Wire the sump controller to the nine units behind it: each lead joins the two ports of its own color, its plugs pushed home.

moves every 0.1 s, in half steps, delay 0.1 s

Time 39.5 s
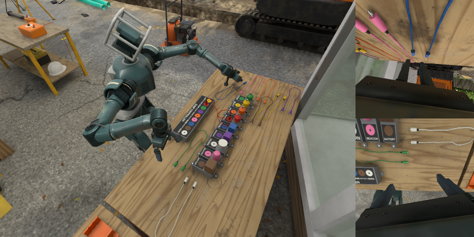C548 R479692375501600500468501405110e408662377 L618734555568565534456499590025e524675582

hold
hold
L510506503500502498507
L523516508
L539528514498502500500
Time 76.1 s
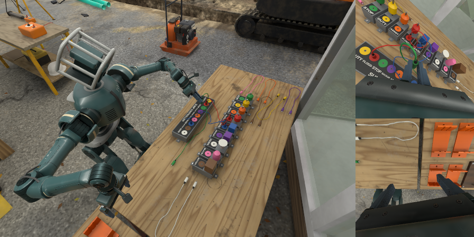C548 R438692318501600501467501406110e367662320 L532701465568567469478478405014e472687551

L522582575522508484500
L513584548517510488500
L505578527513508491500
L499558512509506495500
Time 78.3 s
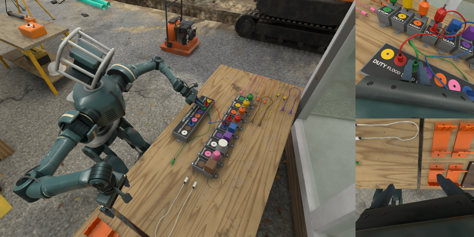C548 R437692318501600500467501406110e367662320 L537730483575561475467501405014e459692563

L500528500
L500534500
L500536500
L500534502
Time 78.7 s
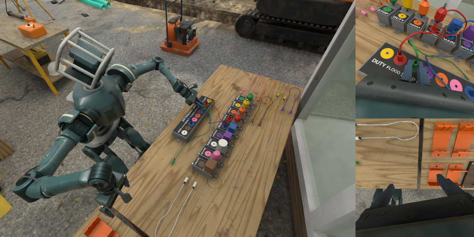C548 R437692318501600500467501406110e367662320 L537731483576560474468501405014e459693563

hold
hold
L500526500
L500520500
L500512500
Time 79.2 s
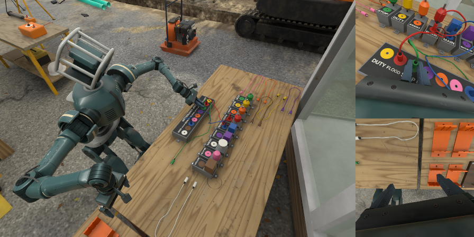C548 R437692318501600501467501406110e367662320 L537731483576559474467501405014e459693563

L500508500
hold
L500506500
hold
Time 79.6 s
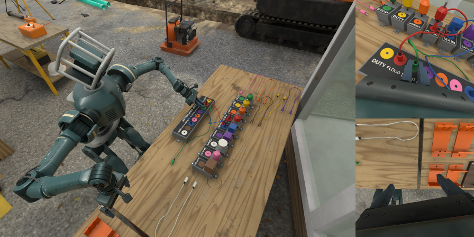C548 R438692318501600501467501406110e367662320 L537731483575561475467501405014e459693563

hold
L500504500
L500500500
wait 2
L500498500
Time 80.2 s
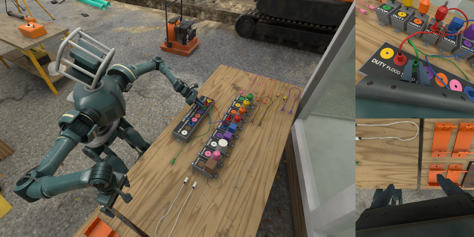C548 R438692318501600500467501406110e367662320 L537731483574562475468500405014e459693563

L500496500
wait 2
L500496500500500498511
hold
L498498500500500500500
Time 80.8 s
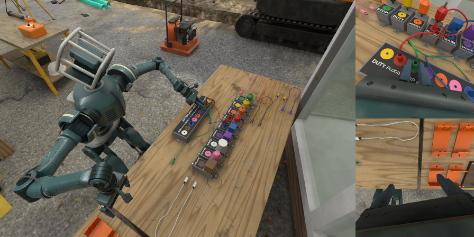C548 R438692318501600500467501406110e367662320 L537731482575562475467501405022e459693563

hold
L498494502500500502500
L492484503498498504500
L483462504495494510500
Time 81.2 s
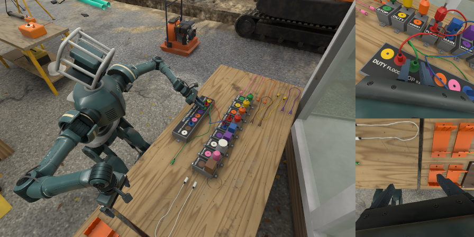C548 R438692318501600500467501406110e367662320 L537730483574562475468500405025e459692563

L477438506492490519500
L474422499489484529500
L471418489486480537500
L467428468484478543500e546480459
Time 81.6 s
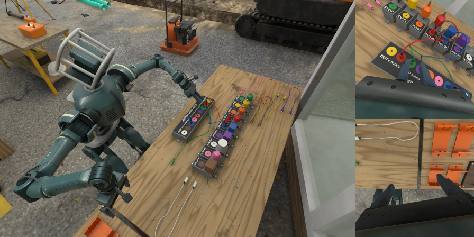C548 R438692318501600500467501406110e367662320 L532716483565572477478489403025e460688563

L461446446483476545500e558484442
L458466423483476545500e564492426
L455486409483476547500e563498414
L454496401483474545500
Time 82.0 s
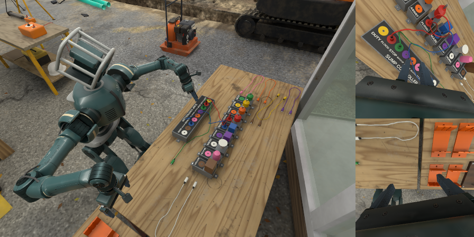C548 R438692318501600500467501406110e367662320 L524705471542588476501473404025e472685551

L454504401485474545500
L454508401483476545500
L454510399483476545500
L454512401483476545500
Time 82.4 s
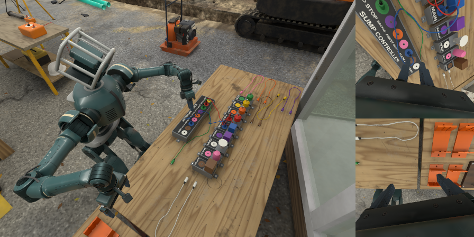C548 R438692318501600500467501406110e367662320 L513707449515594471529467410025e482687533

L454512401484474543500
L454514401484474543500e509522437
L456518403481476544500e504526440
L459528407481476544500
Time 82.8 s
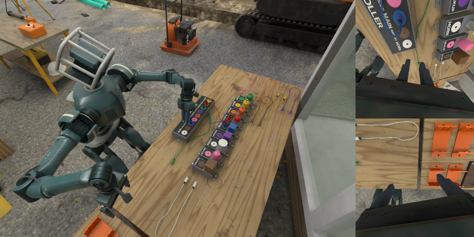C548 R438692318501600500467501406110e367662320 L503709427490591460556472422025e486691516

L463542414484474543500
L466558424484474543500
L469572432484476543500
L474574441484478539500
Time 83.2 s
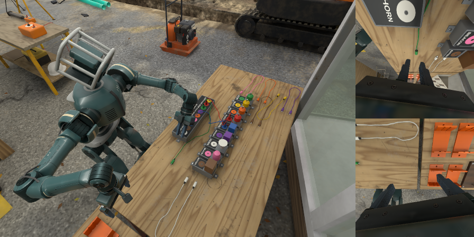C548 R438692318501600500467501406110e367662320 L494719410470578445576486437025e484701506

L477568449487482533500
L482552462492486523500
L490532477495492512500
L495516489
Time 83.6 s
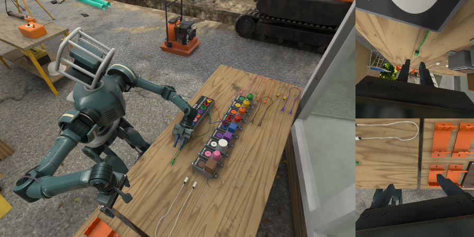C548 R438692318501600500467501406110e367662320 L490732400461565435585499448025e479713502

hold
L500502500500500500500
L500500500
hold
L495506491
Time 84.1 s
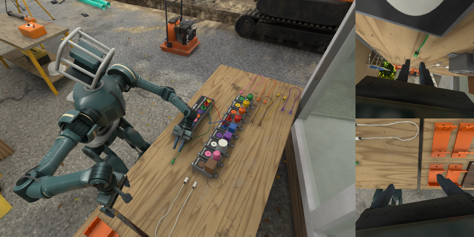C548 R438692318501600500467501406110e367662320 L489734399461564434586499448025e478715501

L491518475
L482534458500500502500
L477548447
L477546451
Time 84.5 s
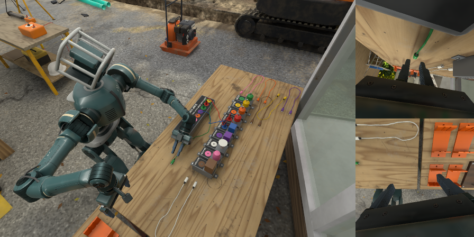C548 R438692318501600500467501406110e367662320 L487739392460564434585500448025e477716497

L485536468
L493522485
hold
hold
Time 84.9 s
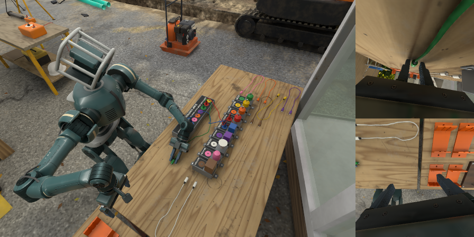C548 R438692318501600500467501406110e367662320 L484745386460564434586500448025e474719491

hold
L498502500500498500475
hold
hold
hold
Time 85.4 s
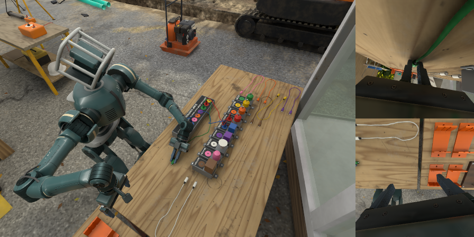C548 R438692318501600500467501406110e367662320 L484745386461564434586500449014e474719491

hold
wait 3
L500486500500502498500
L502466502501504494500e514478501
L505436507500510484500e523462506
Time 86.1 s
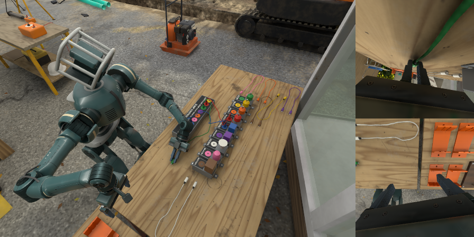C548 R438692318501600500467501406110e367662320 L484743386461564434586499448013e474719491

L509414515499514474500
L515398528498518462500
L522392540499520454500
L524400559501522450500
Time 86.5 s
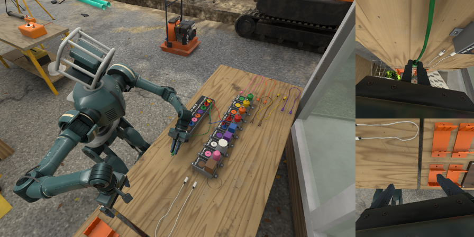C548 R438692318501600501467501406110e367662320 L486724391470572437577479439013e480710494

L522414575503522450500
L523432593507520450500
L521448607511516449500e512452584
L520456617513516449500e503456593
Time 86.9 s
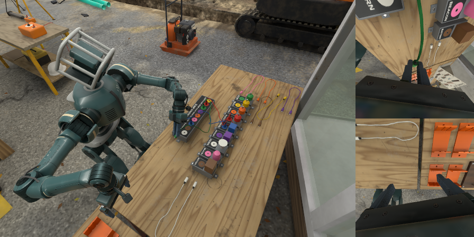C548 R438692318501600501467501406110e367662320 L491707409491581443554455429013e485697505

L520460621517514450500e495460592
L522460623519512452500e487458591
L522460623521510454500
L520462617522506458500
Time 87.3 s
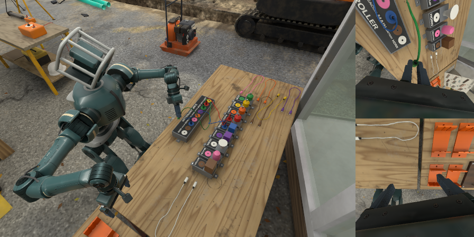C548 R438692318501600501467501406110e367662320 L496698435519586452528449419013e484688525

L517468604520504466500
L514476576515502475500
L509484547510500485500
L504492521
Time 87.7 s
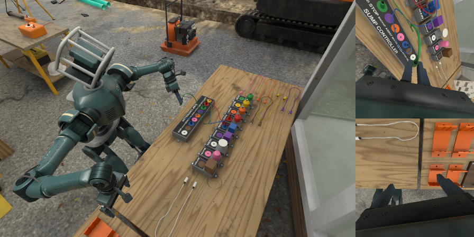C548 R438692318501600501467501406110e367662320 L499692454539584462514454412013e479682541

L502498504502500498500
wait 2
L500500500
hold
B500501499
B500503498
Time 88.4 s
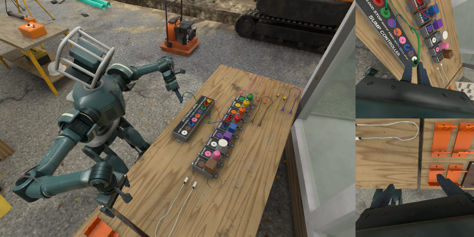C548 R438692318501600500467501406110e367662320 L500691456540584464513456411013e478681542

B500506497
B500509496
B500511495
B500513494
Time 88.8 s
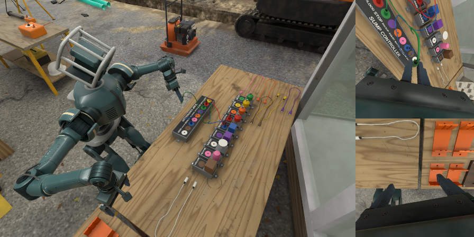C548 R437692319501600501466501406110e366662323 L501691457540584464513456411013e479681544

B501515492
B501517491
B501519490
B500521489
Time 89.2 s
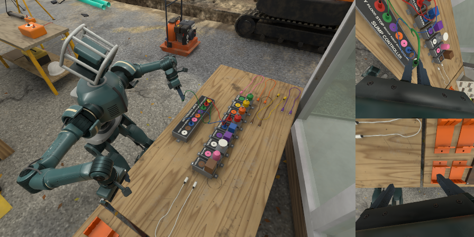C548 R437692324501600501464501407110e366662329 L503691460539584463511456411013e484681547

B500524488
B500526487
B501527486
B501529485
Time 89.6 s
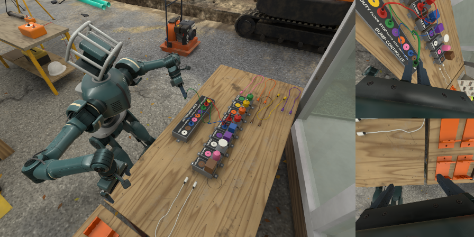C548 R435692332501600500461501408110e365662339 L507691465538584461507456411013e490681553

B501531484
B501532484
B501533483
B501535482
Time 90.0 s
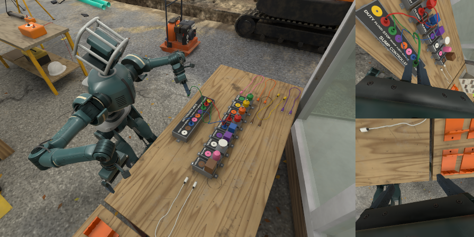C548 R434692342501600500457501410110e364662352 L512691472536584459503456410013e500681560

B501536481
B501537481
B501538481
B501538480
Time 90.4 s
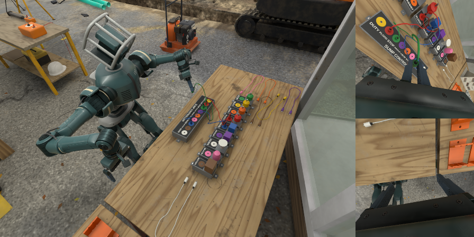C548 R434692353501600500452501413110e364662368 L518691479533584458498456410013e511681568

B502539480
B502539480
B501540480
B501540479
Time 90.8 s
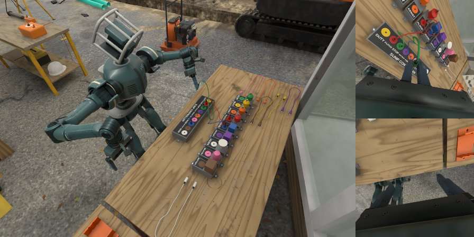C548 R434692366501600500446501416110e365662385 L526691486531584456493456411013e524681575

B501541479
B501540479
B501540480
B502540480
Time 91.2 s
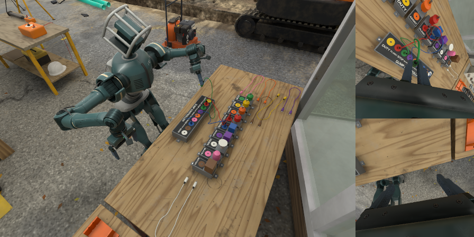C548 R434692379501600500441501419110e367662402 L534691493528584454487456411013e538681582

B502539480
B501538480
B501537481
B501537481
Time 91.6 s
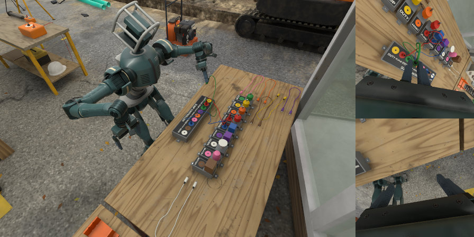C548 R436692392501600500436501423110e370662419 L542691499525584452482456412013e552681588

B501536481
B501535482
B501533483
B501531484
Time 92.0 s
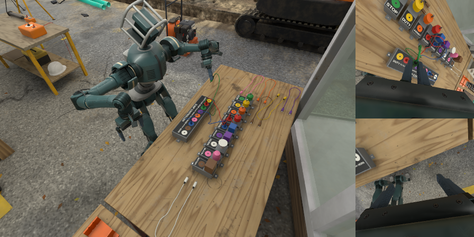C548 R438692403501600500432501427110e374662434 L550691505522584451477456414013e565681593

B501530485
B501529486
B501527486
B500525487
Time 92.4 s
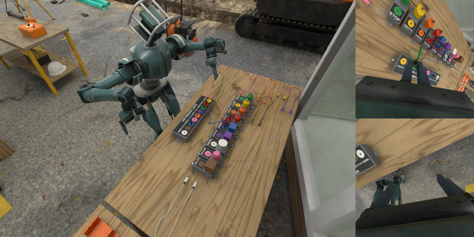C548 R441692413501600500429501430110e378662447 L558691509520584450473456415013e576681596

B500523488
B501521489
B501519490
B500517491
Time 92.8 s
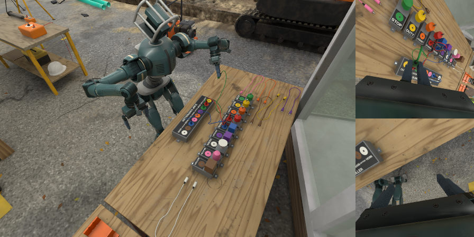C548 R443692420501600500426501433110e381662456 L563691512518584449470455416013e585681599

B500514493
B500512494
B500510495
B500508496
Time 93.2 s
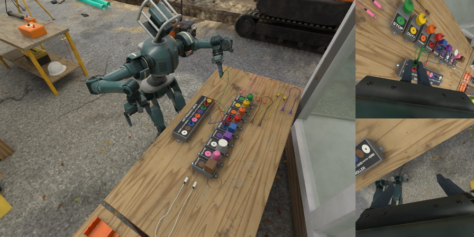C548 R444692425501600500425501434110e384662463 L566691514517584449468455416013e590681600

B500505497
hold
hold
hold
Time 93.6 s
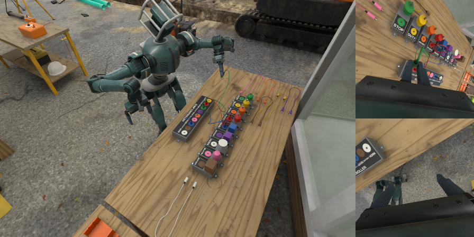C548 R444692427501600500424501435110e384662465 L568691515516584448467455417013e592681600

hold
hold
L508512497503502494500
L521526490503504488500
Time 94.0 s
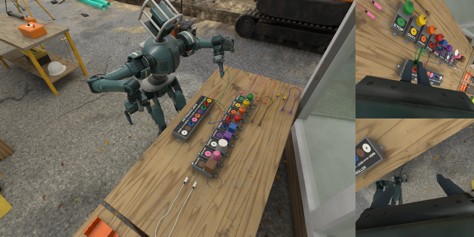C548 R444692427501600500424501435110e384662465 L568691514517584449466456417013e592681600

L540546478508506481500
L557562470511508473500
L576574466513510467500
L592576465516510465500
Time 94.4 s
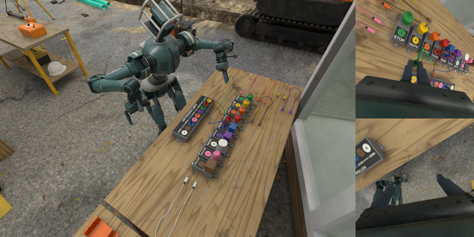C548 R444692427501600500424501435110e384662465 L578702509528584453456468416013e592684599

L601576472516508465500
L601572478516506465500
L586566487515504469500e498510496
L565560493512504477500
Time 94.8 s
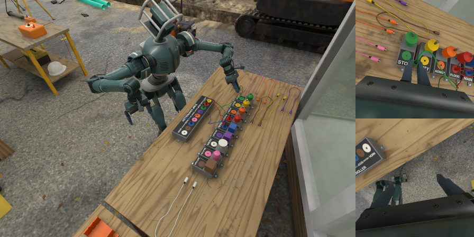C548 R444692427501600500424501435110e384662465 L599719503547579461446490416013e591689597

L540544500507504487500
L518530504505502492500
L506512503
L500504500
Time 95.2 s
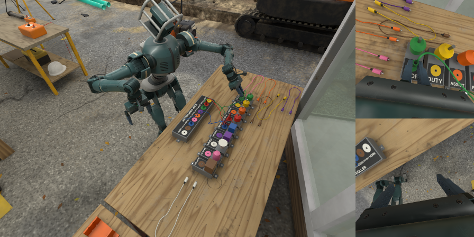C548 R444692427501600500424501435110e384662465 L606727503553577464444500417013e591691597

hold
hold
L500504502
L500510502
L500512502
